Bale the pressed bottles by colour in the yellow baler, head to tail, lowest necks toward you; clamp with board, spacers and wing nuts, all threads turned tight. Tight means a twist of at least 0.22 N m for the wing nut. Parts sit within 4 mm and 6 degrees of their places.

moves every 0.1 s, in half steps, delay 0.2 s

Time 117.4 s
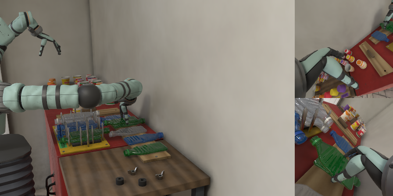C514 R470617604500600500465500594047t512499605i512579605m505537559e445567520 L371543658500600500416500446081t513510603i518411604m503410605e293533679

R496422498
R489404489
R477396475t500507501m500500497
R459410450
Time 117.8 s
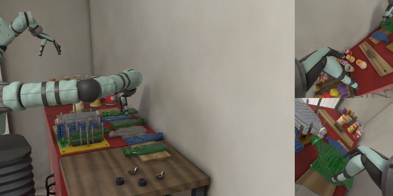C514 R470602603500600501465499594046t513499605i513579606m506537557e445559518 L371543658500600500416500446081t513510603i518411604m503410605e293533679

R440432425
R429462410m500501498
R421486404498498502500e476480393
R419496401
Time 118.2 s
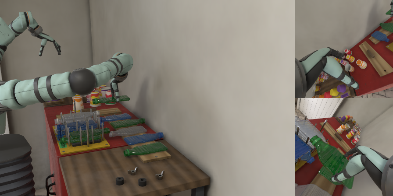C514 R458587589501600501465500594046t513499605i513579606m506537554e443551500 L371543658500600500416500446081t513510603i518411604m503410605e293533679

R419498403
R419504405500498502500
R423510410
R442532433
